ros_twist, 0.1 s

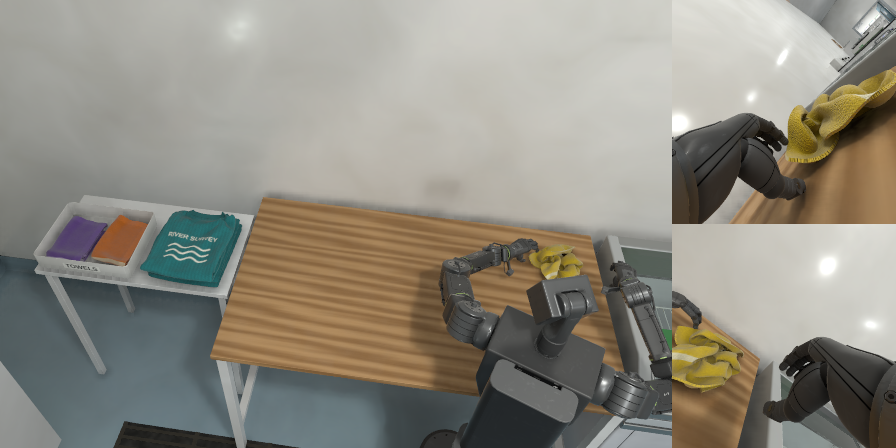R 625 -139 194, 43 12 -90, 86 24 44, 44, tips 12 11 104, 17 68 106, 3 68 105, -10 68 102, -23 70 92. L 734 136 32, 54 -39 -75, -61 43 -67, 48, tips 13 -9 104, 18 -69 105, 3 -70 105, -11 -70 102, -23 -72 92. Base. Camera -897 118 1651, 61 33 -72, 50 -86 3

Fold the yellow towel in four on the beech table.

right_twist: {linear: {x: 0.000, y: 0.000, z: 0.000}, angular: {x: 0.00, y: 0.00, z: 0.00}}
right_gripper: {position: 0.044}
right_thumb: {thumb_x: 0.000, thumb_y: 0.000, thumb_z: 0.000}
right_index: {index_x: 0.000, index_y: 0.000, index_z: 0.000}
right_middle: {middle_x: 0.000, middle_y: 0.000, middle_z: 0.000}
right_ring: {ring_x: 0.000, ring_y: 0.000, ring_z: 0.000}
right_little: {little_x: 0.000, little_y: 0.000, little_z: 0.000}
left_twist: {linear: {x: 0.019, y: -0.020, z: 0.000}, angular: {x: 0.00, y: 0.00, z: 0.00}}
left_gripper: {position: 0.048}
left_thumb: {thumb_x: 0.000, thumb_y: 0.000, thumb_z: 0.000}
left_index: {index_x: 0.000, index_y: 0.000, index_z: 0.000}
left_middle: {middle_x: 0.000, middle_y: 0.000, middle_z: 0.000}
left_ring: {ring_x: 0.000, ring_y: 0.000, ring_z: 0.000}
left_little: {little_x: 0.000, little_y: 0.000, little_z: 0.000}
cmd_vel: {linear: {x: 0.000, y: 0.000}, angular: {z: 0.00}}
